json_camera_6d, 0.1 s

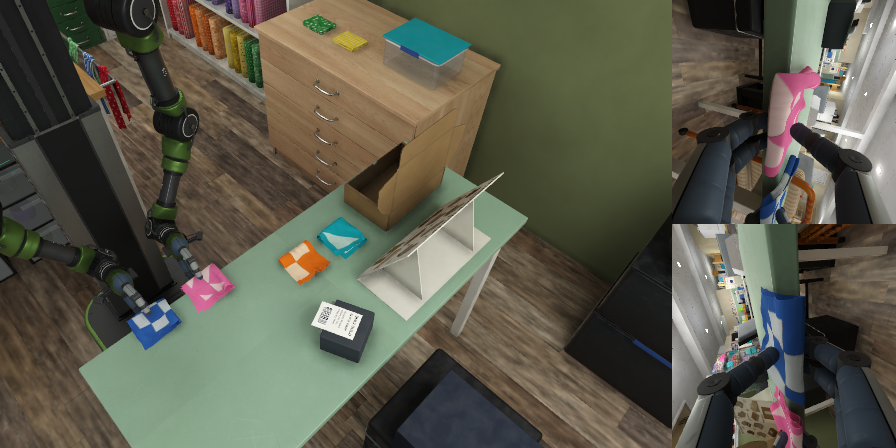R -524 244 1346, 71 69 -15, -24 43 87, 11, tips 0 -14 145, 12 14 146, -12 14 145. L -402 154 1421, 60 77 -22, 24 -44 -87, 13, tips 0 15 145, 12 -15 146, -12 -14 147. Base. Camera 1204, 2 -64 -77
{"right": {"position": [-0.524, 0.244, 1.346], "rotation": [-0.668, 0.578, -0.468, -0.237, 0.431, 0.871], "gripper": 0.011, "thumb": [0.000, -0.014, 0.145], "index": [0.012, 0.014, 0.146], "middle": [-0.012, 0.014, 0.145]}, "left": {"position": [-0.402, 0.154, 1.421], "rotation": [0.761, -0.471, 0.447, 0.239, -0.437, -0.867], "gripper": 0.013, "thumb": [0.000, 0.015, 0.145], "index": [0.012, -0.015, 0.146], "middle": [-0.012, -0.014, 0.147]}, "base": [0.000, 0.000, 0.000]}

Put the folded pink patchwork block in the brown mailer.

{"right": {"position": [-0.526, 0.245, 1.348], "rotation": [-0.669, 0.578, -0.468, -0.238, 0.430, 0.871], "gripper": 0.003, "thumb": [0.000, -0.007, 0.142], "index": [0.012, 0.009, 0.144], "middle": [-0.012, 0.009, 0.144]}, "left": {"position": [-0.403, 0.155, 1.422], "rotation": [0.761, -0.471, 0.447, 0.240, -0.436, -0.867], "gripper": 0.009, "thumb": [0.000, 0.014, 0.144], "index": [0.012, -0.014, 0.146], "middle": [-0.012, -0.012, 0.146]}, "base": [0.000, 0.000, 0.000]}
